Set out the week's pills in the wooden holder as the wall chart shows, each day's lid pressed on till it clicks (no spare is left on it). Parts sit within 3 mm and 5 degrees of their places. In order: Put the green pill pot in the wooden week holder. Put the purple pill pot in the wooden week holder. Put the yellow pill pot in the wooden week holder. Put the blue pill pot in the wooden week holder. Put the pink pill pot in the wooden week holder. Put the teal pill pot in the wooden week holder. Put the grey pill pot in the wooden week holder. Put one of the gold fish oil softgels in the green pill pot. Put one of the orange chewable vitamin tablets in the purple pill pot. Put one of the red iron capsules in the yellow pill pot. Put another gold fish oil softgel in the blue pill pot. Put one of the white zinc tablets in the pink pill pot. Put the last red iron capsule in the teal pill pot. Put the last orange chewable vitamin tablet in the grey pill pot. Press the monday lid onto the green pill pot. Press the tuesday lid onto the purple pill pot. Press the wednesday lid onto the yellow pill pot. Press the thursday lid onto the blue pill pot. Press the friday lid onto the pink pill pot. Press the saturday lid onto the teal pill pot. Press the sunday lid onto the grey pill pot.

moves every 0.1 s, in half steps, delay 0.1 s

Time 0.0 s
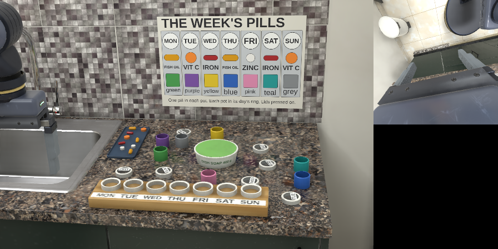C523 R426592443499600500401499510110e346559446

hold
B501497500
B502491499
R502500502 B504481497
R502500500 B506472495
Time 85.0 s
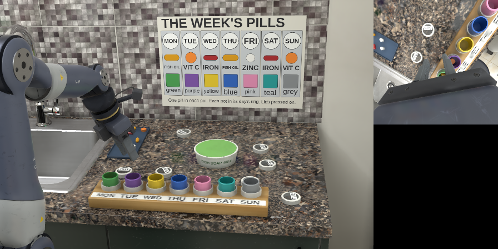C523 R455640555529593521560500420035e418553468

R477504597497514505500
R476506593497514505500
R476508593499514506500
R475510595499516506500
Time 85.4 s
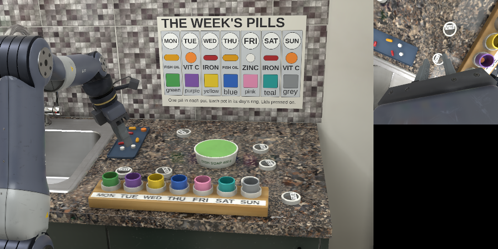C523 R449641579527595514549499413035e420561494

R478514591499516506500
R476518593499514506500
R476520591499512506500
R476522589499512506500
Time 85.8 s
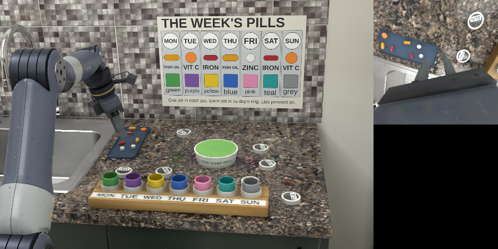C523 R445644597525596510540499408035e420571509

R481522576499510506500
R485522560501508504500
R489518543502506502500
R494514527
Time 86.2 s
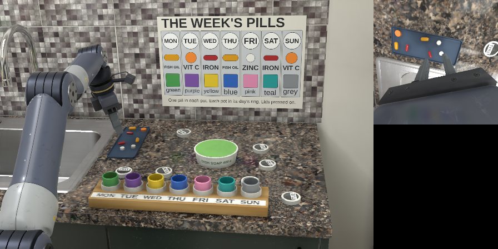C523 R440649615522597507532499405035e420588527

R497508512502502500500
hold
hold
R502498498
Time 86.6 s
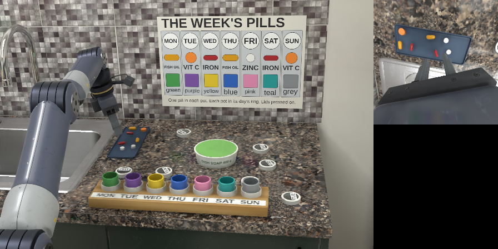C523 R439651618522597507530500405035e420594530

hold
R502500498500500500483
R504510499
R508520500
R510530500
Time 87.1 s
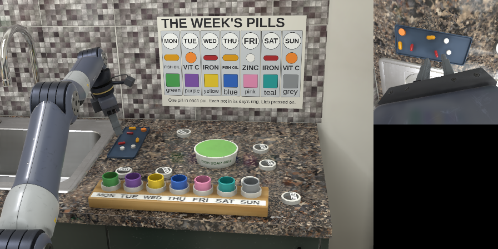C523 R440653619522597507530500405021e420595531

R510534500
R508528500
R506518501
R504512499
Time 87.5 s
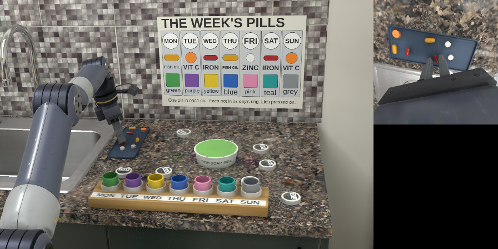C523 R441659619522597507530500405018e421596531

R502510498
hold
hold
hold
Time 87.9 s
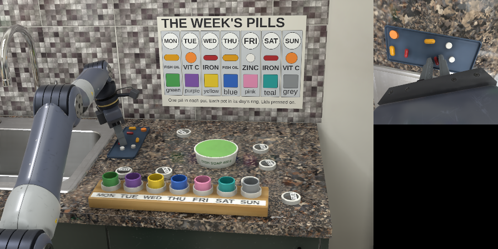C523 R442661619522597507530500405018e421596532

hold
hold
R501498496
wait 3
R502496498500500500483
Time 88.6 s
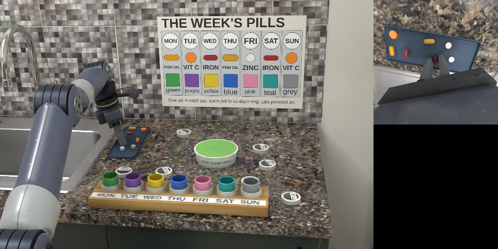C523 R442661619522597507530500405018e421596531

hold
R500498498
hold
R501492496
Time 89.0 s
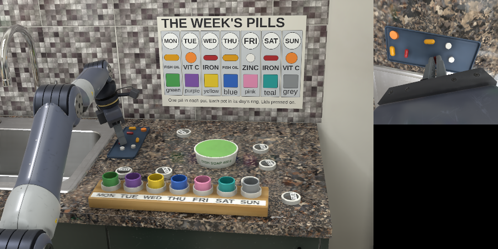C523 R442661619522597507530500405007e421596531

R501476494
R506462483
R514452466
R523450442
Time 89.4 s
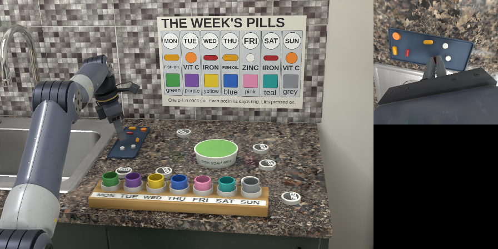C523 R443656617522597507530500405008e422593530

R532454421
R535460407500502500500
R538466400
R538472400
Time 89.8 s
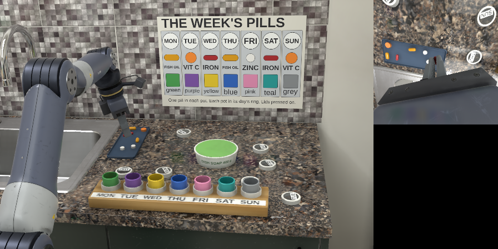C523 R449646599522597507530500405007e423576515

R538476400498502500500
R538480400
R539484398
R539486398
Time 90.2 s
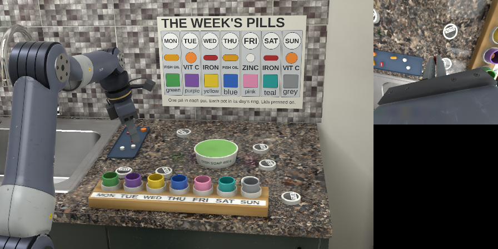C523 R458642577522597507529500404007e425563497

R539490398500502500500
R539494396
R539498398498502500500
R535504405
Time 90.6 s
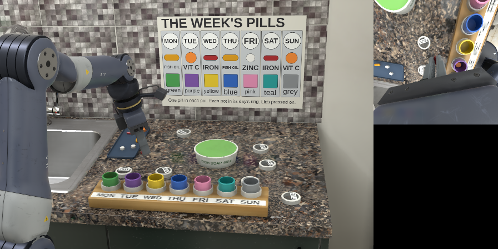C523 R467641552522597507528500404007e423555476

R533512413
R525516432
R514518462500502500500
R508518483
